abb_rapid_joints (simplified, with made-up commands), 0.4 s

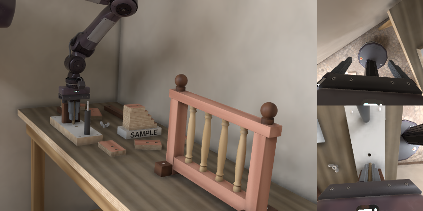R joints 74 58 -123 112 -48 -24 87, 315 -254 61, 0 0 -100, -77 64 0, 9. L joints -32 2 -12 136 -18 -106 42, 271 144 180, 0 -1 -100, 24 -97 1, 110. Torso joints 859. Base. Camera -1167 -1043 540, 93 28 -24, 31 -95 7
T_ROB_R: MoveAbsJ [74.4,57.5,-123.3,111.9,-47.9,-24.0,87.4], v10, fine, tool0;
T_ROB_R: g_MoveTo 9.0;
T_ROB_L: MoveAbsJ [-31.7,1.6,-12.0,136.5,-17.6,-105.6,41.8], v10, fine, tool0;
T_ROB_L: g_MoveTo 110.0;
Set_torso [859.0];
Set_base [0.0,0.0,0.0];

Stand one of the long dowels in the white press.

T_ROB_R: MoveAbsJ [71.0,55.2,-123.7,107.1,-44.1,-23.4,85.0], v50, fine, tool0;
T_ROB_R: g_MoveTo 0.0;
T_ROB_L: MoveAbsJ [-31.2,1.4,-12.1,136.1,-17.5,-105.9,41.8], v10, fine, tool0;
Set_base [-0.1,0.0,0.0];
